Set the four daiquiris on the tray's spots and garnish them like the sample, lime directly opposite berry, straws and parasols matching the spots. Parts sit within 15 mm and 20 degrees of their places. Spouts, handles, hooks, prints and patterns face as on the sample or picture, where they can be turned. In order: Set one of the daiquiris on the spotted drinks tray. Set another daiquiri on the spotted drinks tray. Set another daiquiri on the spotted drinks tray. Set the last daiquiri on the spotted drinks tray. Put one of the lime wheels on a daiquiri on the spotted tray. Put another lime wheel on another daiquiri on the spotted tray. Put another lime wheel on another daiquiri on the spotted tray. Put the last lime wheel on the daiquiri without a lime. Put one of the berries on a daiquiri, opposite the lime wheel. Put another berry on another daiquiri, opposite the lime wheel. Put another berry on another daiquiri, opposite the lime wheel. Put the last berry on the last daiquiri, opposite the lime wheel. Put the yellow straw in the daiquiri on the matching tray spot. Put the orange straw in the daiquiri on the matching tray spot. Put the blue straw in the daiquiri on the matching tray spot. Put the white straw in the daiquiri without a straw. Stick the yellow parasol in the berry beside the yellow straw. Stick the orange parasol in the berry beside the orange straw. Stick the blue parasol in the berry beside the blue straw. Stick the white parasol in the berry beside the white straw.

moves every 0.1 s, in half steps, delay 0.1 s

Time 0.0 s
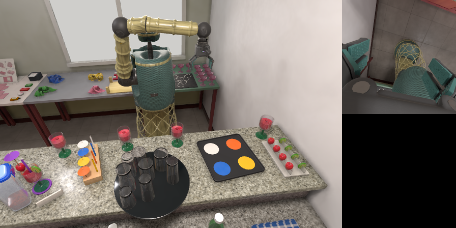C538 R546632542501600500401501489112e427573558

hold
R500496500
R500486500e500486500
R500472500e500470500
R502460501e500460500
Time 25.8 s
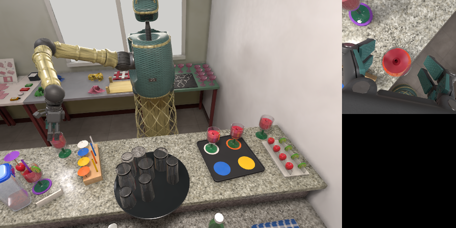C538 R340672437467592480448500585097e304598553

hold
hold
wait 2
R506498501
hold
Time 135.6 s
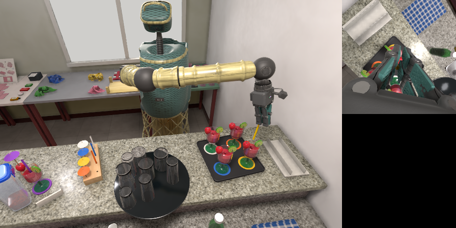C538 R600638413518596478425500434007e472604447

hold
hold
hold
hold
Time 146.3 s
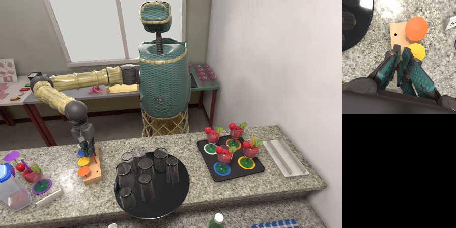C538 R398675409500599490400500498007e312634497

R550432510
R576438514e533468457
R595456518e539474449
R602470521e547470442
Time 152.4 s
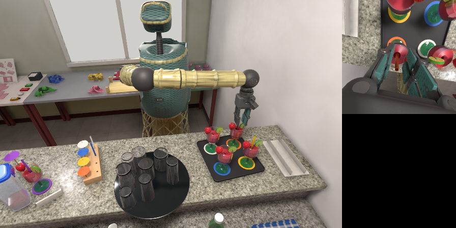C538 R589663446500600490400500498027e469601447

R476446497e476478501
R446450493e450476493
R414468487e419478483
R396490486e401488477
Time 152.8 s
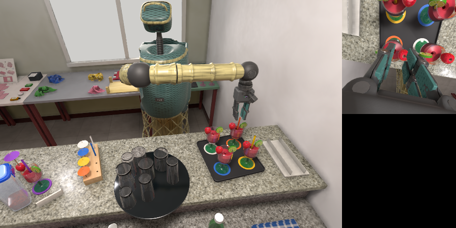C538 R584653445500599490400500498027e463596447

R389502486e394496477
R391510487e394502482
R393512486e396504486
R393512486e396506490
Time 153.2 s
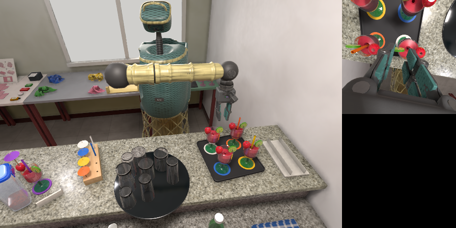C538 R560652442501599490400501498027e440594443

R391512487e395508495
R389512486e393510498
R392510485e393512502
R392510485e394514508
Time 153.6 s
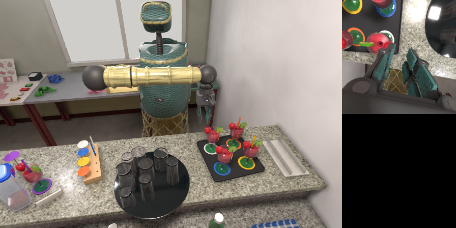C538 R536655439501599490400501498027e416596441

R391512487e394516512
R391512487e395516518
R389512486501502503500e395518522
R392512485e396520528
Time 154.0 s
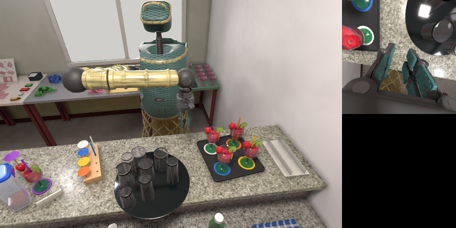C538 R512657437501599490400501498027e392599444

R394510485e399522532
R393510486e400522537
R393510486e399522542
R393510486e404526546
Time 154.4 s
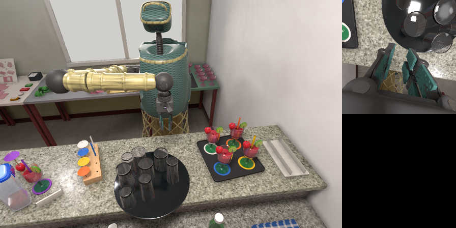C538 R488659434500599490400500498027e369604452

R393510486e405526552
R393510486e410528555
R393510486e412528559
R393512486e415530563
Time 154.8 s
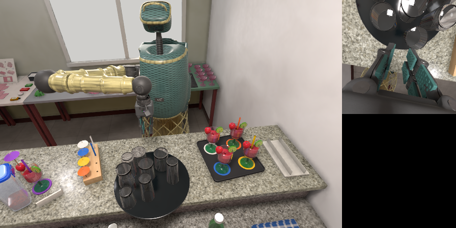C538 R464662431500599490400500498027e347610463

R393510486e420530566
R394508485e426530567
R396508486e432528569
R396510486e436530571
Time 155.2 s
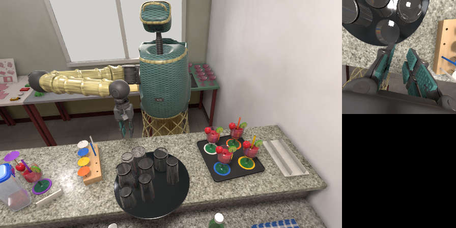C538 R440664428501599490400500498027e329617478

R395510487e440532571
R395510487e444530572
R393510486e449530572
R399512485e458528565
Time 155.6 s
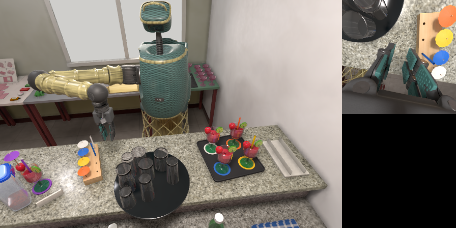C538 R417666425501600490400500498027e316624494

R407514487e466524559
R428516491e473520547
R455518493e485514528
R479514496e491512515
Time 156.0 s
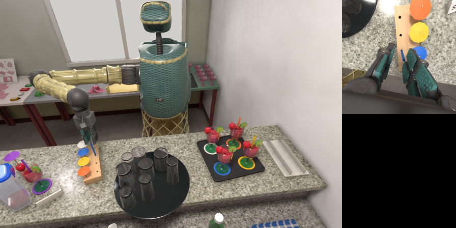C538 R396670423500600490400500499027e308630508

R494506499e497506505
hold
hold
hold
